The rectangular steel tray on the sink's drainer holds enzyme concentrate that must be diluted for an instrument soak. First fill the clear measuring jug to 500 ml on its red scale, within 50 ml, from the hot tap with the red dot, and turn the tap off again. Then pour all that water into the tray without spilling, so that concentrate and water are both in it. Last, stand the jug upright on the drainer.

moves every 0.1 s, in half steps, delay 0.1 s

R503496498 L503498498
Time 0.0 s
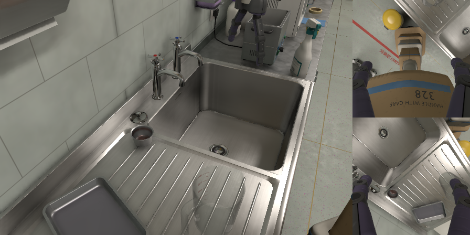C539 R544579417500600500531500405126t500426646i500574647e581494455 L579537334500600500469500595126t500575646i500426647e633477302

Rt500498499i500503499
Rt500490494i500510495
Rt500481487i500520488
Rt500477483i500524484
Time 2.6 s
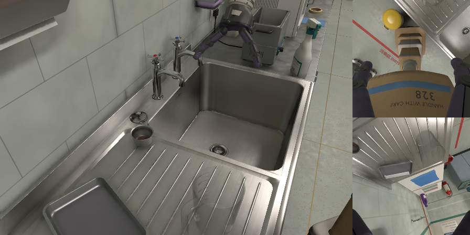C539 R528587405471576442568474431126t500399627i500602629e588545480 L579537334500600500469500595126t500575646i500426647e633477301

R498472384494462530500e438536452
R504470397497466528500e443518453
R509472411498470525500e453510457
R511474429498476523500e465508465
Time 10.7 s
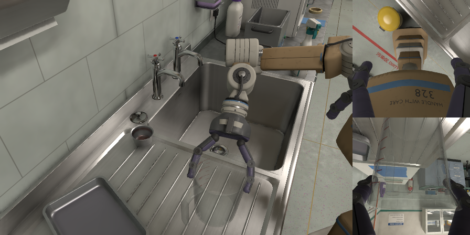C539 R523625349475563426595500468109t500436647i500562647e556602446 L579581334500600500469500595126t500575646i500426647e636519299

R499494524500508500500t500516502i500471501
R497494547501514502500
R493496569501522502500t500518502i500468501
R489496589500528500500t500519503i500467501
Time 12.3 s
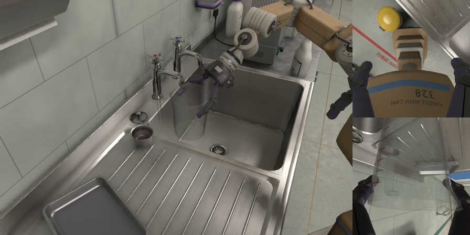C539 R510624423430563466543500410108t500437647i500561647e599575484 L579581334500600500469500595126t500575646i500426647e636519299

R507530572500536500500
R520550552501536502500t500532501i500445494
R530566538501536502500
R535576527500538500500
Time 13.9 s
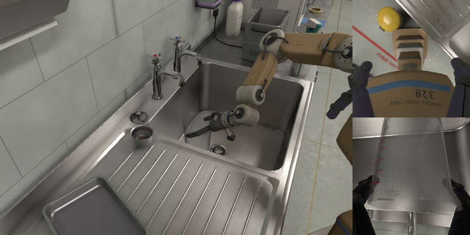C539 R520686462439562550437500422107t500438647i500561647e588608476 L579581334500600500469500595126t500575646i500426647e636519299

R468556535500528500500
R474546526500520500500
R480538518500512500500
R487528509
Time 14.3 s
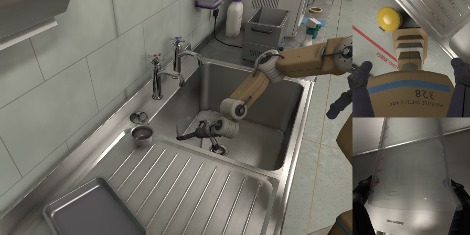C539 R514700471452562562421501438107t500438647i500561647e584621466 L579581334500600500469500595126t500575646i500426647e636519299

R491520504
R496512501498500501500
R500506500
hold
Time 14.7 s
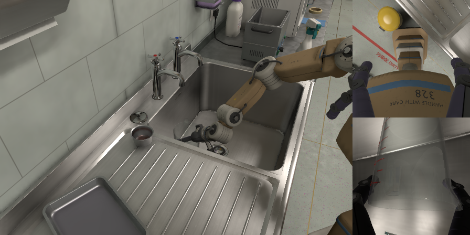C539 R511706473453562563420500440107t500438647i500561647e582624462 L579581334500600500469500595126t500575646i500426647e636519299

hold
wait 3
R501494502
hold
hold
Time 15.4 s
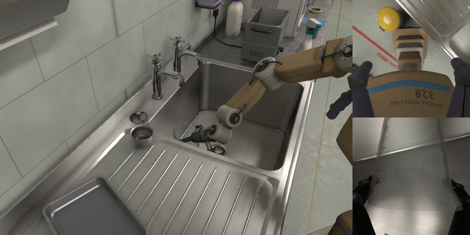C539 R511707473453562562420500440107t500438647i500561647e582624462 L579581334500600500469500595126t500575646i500426647e636519299

hold
Rt500516502i500471501
R502496499t500501500i500500501
Rt500498500i500502500
Rt500496500i500504500
Rt500490500i500510500
Rt500485497i500516497
Rt500486496i500514496
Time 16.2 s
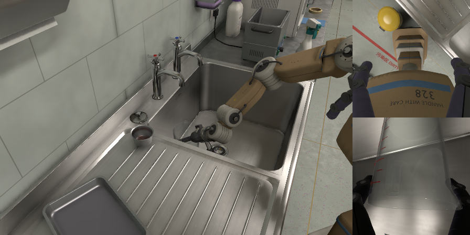C539 R511707473453562563420500440120t500431646i500568647e582624462 L579581334500600500469500595126t500575646i500426647e636519299

Rt500494497i500505497
Rt500500499i500500499
Rt500502501
Rt500502501
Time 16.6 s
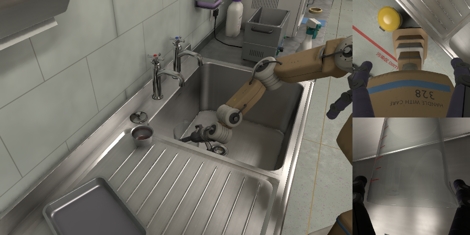C539 R511707473453562563420500440126t500420643i500578644e582624462 L579581334500600500469500595126t500575646i500426647e636519299

hold
R504492495
R510486489
R517478482
R523468473
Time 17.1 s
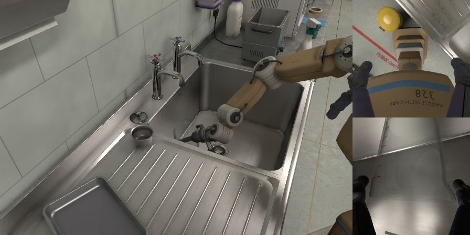C539 R512705471453562562420500440126t500422644i500578644e582624463 L579581334500600500469500595126t500575646i500426647e636519299

R528456463500498500500
R530446454503496501500
R525434455506492506500t500512502i500489502
R520422454508488509500
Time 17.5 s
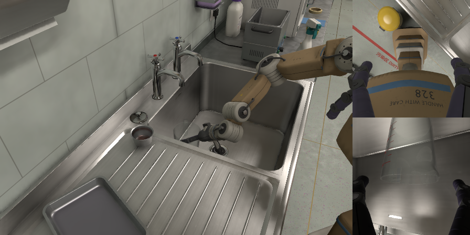C539 R518695463451562562422500438126t500422644i500578644e586623466 L579581334500600500469500595126t500575646i500426647e636519299

R514410455512482511500t500510501
R506404458514478515500t500509500i500486501e491468515
R501400458515476516500t500508500i500486501
R498398461515476516500t500507500i500487500
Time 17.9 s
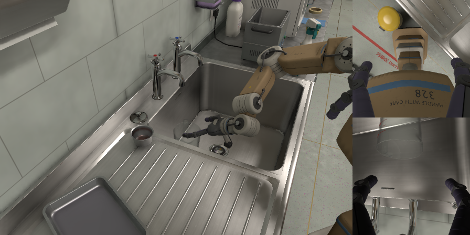C539 R519676453437551558432499427109t500437646i500562647e586618470 L579581334500600500469500595126t500575646i500426647e636519299

R491398468513480513500t500505500i500488500
R479400475511484510500t500505500i500488500
R467404486t500506500i500488500
R453404497t500508500i500488500
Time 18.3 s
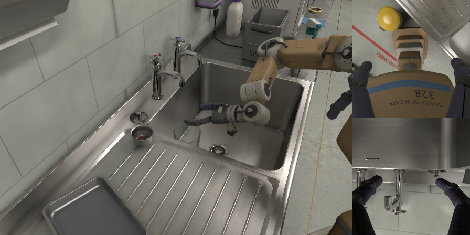C539 R516655447425541552443500418086t500445646i500547647e586612473 L579581334500600500469500595126t500575646i500426647e636519299

R444406506t500509500i500495500
R439404509500502500500t500509500i500495500
R442410514497506499500t500508500
R448420520494510499500t500508500
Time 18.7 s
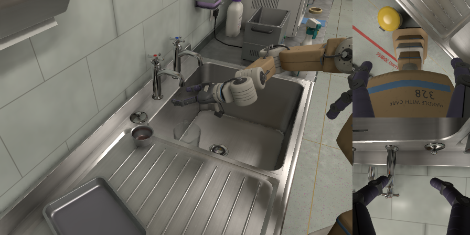C539 R503635448427542553441500419067t500455646i500539647e587616472 L579581334500600500469500595126t500575646i500426647e636519299

R455430527490514499500t500501500i500493499
R466444536486518500500t500511499i500479496
R475456542481522500500t500505499i500493499
R483464547478526500500t500502500i500506501
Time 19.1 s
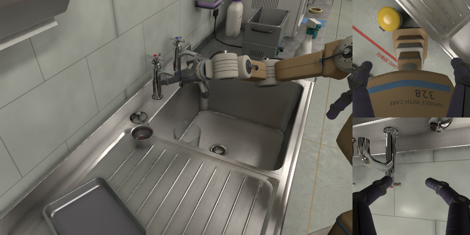C539 R494622456434549557432494427047t500464646i500527645e580624461 L579581334500600500469500595126t500575646i500426647e636519299

R488472548478528500500
R488472551477528501500
R487472549477528501500
R488472551477528501500
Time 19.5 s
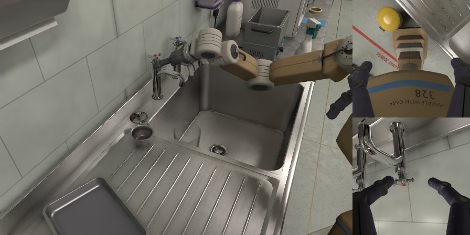C539 R490617467447560559418483445057t500463646i500536647e572622455 L579581334500600500469500595126t500575646i500426647e636519299

R488472548478526500500
R490476543480524499500
R493480533486518500500
R497484521491512501500
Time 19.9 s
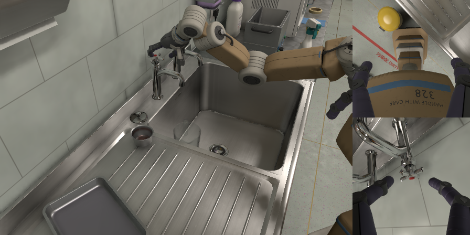C539 R487612477459571557409476465057t500463646i500537647e564613452 L579581334500600500469500595126t500575646i500426647e636519299

R500488512494508502500
hold
hold
hold
R500500500t500503500i500495500
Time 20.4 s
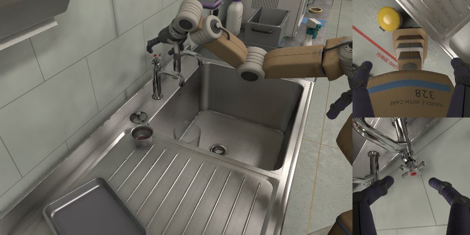C539 R486611480462573557408475470057t500463646i500537647e562610451 L579581334500600500469500595126t500575646i500426647e636519299

R498504504t500513498i500480496
R495512510t500505499i500493499
R493518514t500516496i500478494
R489522517t500495501i500508502
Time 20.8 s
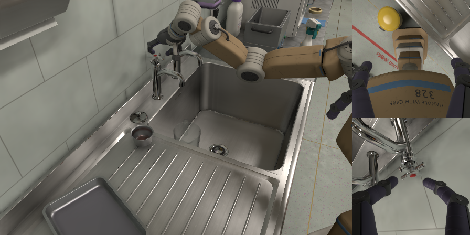C539 R485613481462573557408475470037t500471645i500525645e562610452 L579581334500600500469500595126t500575646i500426647e636519299

R488524518503498501500
R489522517
R493518514
R495512510
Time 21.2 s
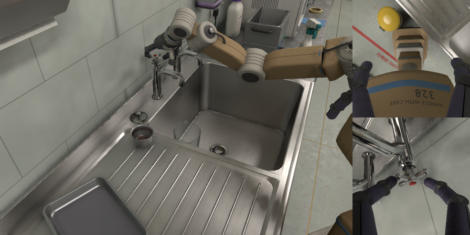C539 R482619485461572557408475469046t500468646i500530646e563611452 L579581334500600500469500595126t500575646i500426647e636519299

R499506506
R501500502
hold
R503496498
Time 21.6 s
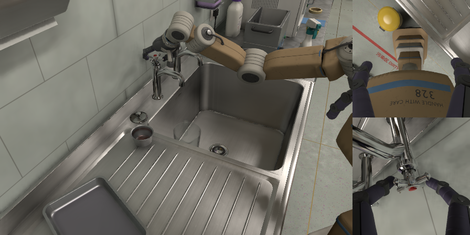C539 R481621487461572557408475469049t500467646i500532647e563611452 L579581334500600500469500595126t500575646i500426647e636519299

Rt500505500i500495500
hold
Ri500495500
Rt500505500i500495500
Rt500505500i500495500
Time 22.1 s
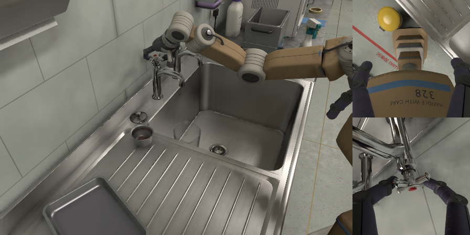C539 R481621487461572557408475469040t500471646i500528647e563611452 L579581334500600500469500595126t500575646i500426647e636519299

Ri500495500
Rt500505500i500495500
Rt500505500i500495500
Ri500495500
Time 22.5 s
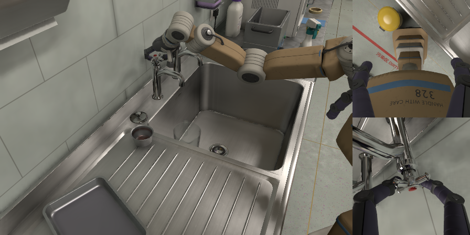C539 R481621487461572557408475469028t500477646i500522647e563611452 L579581334500600500469500595126t500575646i500426647e636519299

Rt500499500i500495500
Rt500505499i500493498
Rt500517493i500476489
Rt500528487i500463479
Rt500531484i500459475
hold
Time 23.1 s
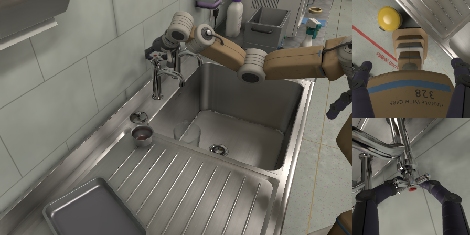C539 R480622487461572557408475469021t500480645i500518646e563612452 L579581334500600500469500595126t500575646i500426647e636519299

hold
hold
R505492497501494497500
R505492497504486495500
R506494498507476493500
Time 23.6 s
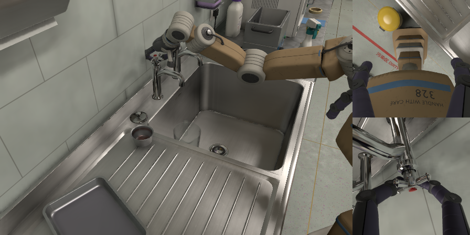C539 R481622487460573556409476466021t500481645i500518646e563612452 L579581334500600500469500595126t500575646i500426647e636519298

R506494498508470490500
R504492499510468489500
R504492499510466489500
R504494499510466489500
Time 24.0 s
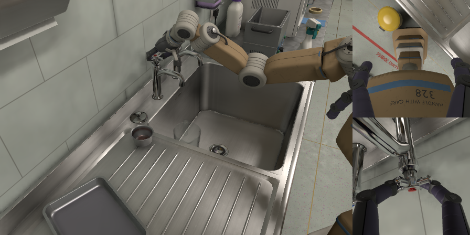C539 R481622487453572551417485446020t500481645i500518646e565615452 L579581334500600500469500595126t500575646i500426647e636519298

R504494499511466491500
R505496497512466490500
R505496497512468490500
R506496498511468491500
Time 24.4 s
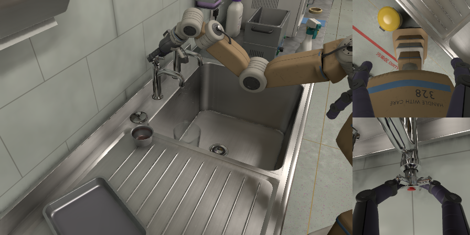C539 R481621487447572544432495426020t500481645i500518646e566618450 L579581334500600500469500595126t500575646i500426647e636519298

R506496498512466490500
R506496498513466491500
R504496499513468491500
R504496499515466490500
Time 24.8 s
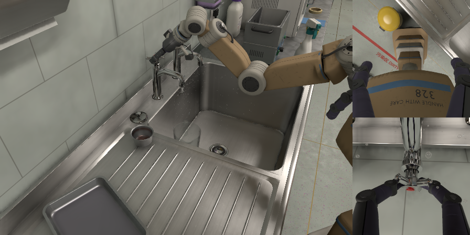C539 R481621487441572536452504412020t500481645i500517645e565619448 L579581334500600500469500595126t500575646i500426647e636519298

R504494499515466490500
R506496501514466493500
R506496501516468495500
R504496499513474494500
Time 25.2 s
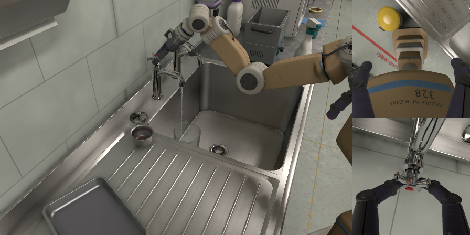C539 R481621487436572527475514404020t500480645i500517645e563618445 L579581334500600500469500595126t500575646i500426647e636519299

R504496499511480495500
Ri500462478
R504496499506496498500
hold
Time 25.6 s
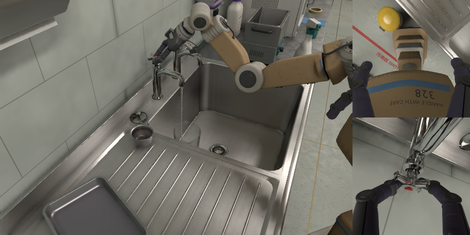C539 R481621487435573523486518403020t500480646i500516644e562617445 L579581334500600500469500595126t500575646i500426647e636519299

hold
hold
hold
hold
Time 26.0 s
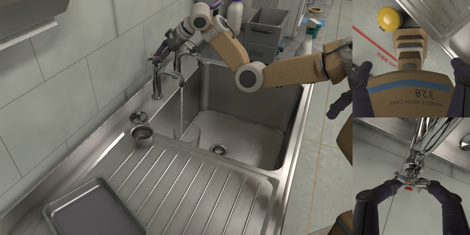C539 R481621487435573523487519403020t500480646i500516644e562617445 L579581334500600500469500595126t500575646i500426647e636519299

hold
hold
hold
hold
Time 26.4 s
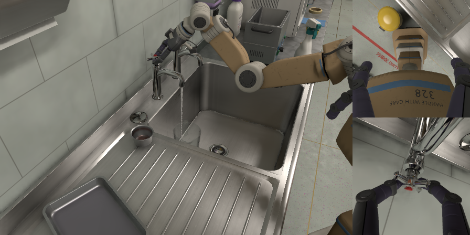C539 R481621487435573523487519403020t500480646i500516644e562617445 L579581334500600500469500595126t500575646i500426647e636519299

Ri500463479
hold
hold
hold
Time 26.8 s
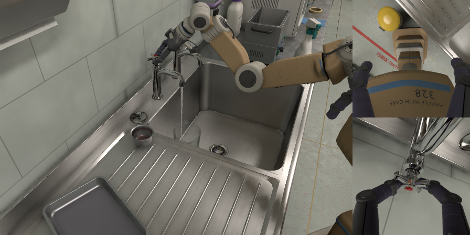C539 R481621487435573523487519403020t500480646i500516644e562617445 L579581334500600500469500595126t500575646i500426647e636519299

hold
hold
hold
hold
